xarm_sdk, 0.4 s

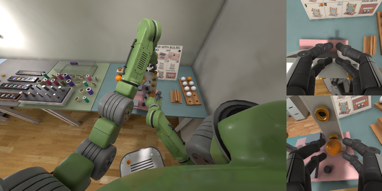R 448 -184 922, 82 -26 -51, -43 -86 -26, 34, tips 18 -25 147, 18 25 146, -18 26 147, -18 -26 146. L 566 -189 1069, 31 -15 -94, -43 -90 0, 4, tips 19 10 146, 18 -10 146, -18 -11 147, -18 10 146. Base. Camera 103 -22 1467, 55 -15 -82, -27 -96 0
right.set_servo_cartesian([448.5, -184.2, 922.1, -153.0, -55.0, -49.3])
right.set_gripper_position(231)
right.move_thumb(18.3, -25.0, 146.8)
right.move_index(18.4, 25.3, 146.4)
right.move_middle(-18.4, 25.9, 146.6)
right.move_ring(-18.4, -25.7, 146.5)
left.set_servo_cartesian([565.9, -188.9, 1069.5, -179.9, -20.2, -25.6])
left.set_gripper_position(30)
left.move_thumb(18.5, 10.2, 146.3)
left.move_index(18.4, -10.2, 146.3)
left.move_middle(-18.4, -10.9, 147.0)
left.move_ring(-18.4, 10.1, 146.0)
base.move(0.0, 0.0, 0.0)

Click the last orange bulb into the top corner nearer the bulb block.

right.set_servo_cartesian([403.1, -194.5, 956.8, -137.2, -52.1, -76.0])
right.set_gripper_position(230)
right.move_thumb(18.2, -24.8, 146.9)
right.move_index(18.4, 24.7, 146.6)
right.move_middle(-18.4, 25.5, 147.0)
right.move_ring(-18.4, -25.0, 146.5)
left.set_servo_cartesian([564.0, -188.5, 1067.1, -179.9, -20.0, -25.7])
left.set_gripper_position(31)
left.move_thumb(18.5, 10.3, 146.3)
left.move_index(18.4, -10.4, 146.0)
left.move_middle(-18.4, -12.9, 147.0)
left.move_ring(-18.4, 11.2, 147.0)
base.move(-0.1, 0.0, 0.0)
